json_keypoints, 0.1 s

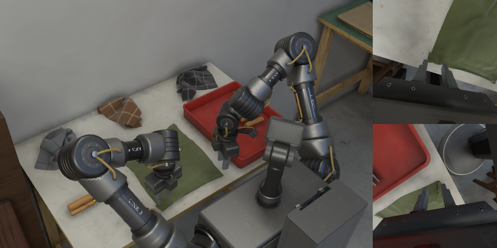R 323 -100 60, 0 1 -100, -94 34 0, 31. L 329 142 52, 0 0 -100, 11 -99 0, 35. Base. Camera -387 659 1212, 56 -46 -69, -61 -79 3
{"right": {"points": [323.3, -101.1, 179.7, 347.4, -108.9, 59.7, 299.2, -91.5, 59.8]}, "left": {"points": [329.1, 142.5, 172.2, 332.4, 115.0, 52.3, 326.5, 169.3, 52.1]}, "base": [0.0, 0.0, 0.000]}

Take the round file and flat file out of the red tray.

{"right": {"points": [339.0, -129.5, 204.2, 367.1, -137.4, 84.1, 310.2, -120.8, 84.3]}, "left": {"points": [341.3, 167.9, 189.6, 349.9, 139.4, 69.7, 333.6, 195.8, 69.5]}, "base": [-0.2, 0.0, 0.000]}
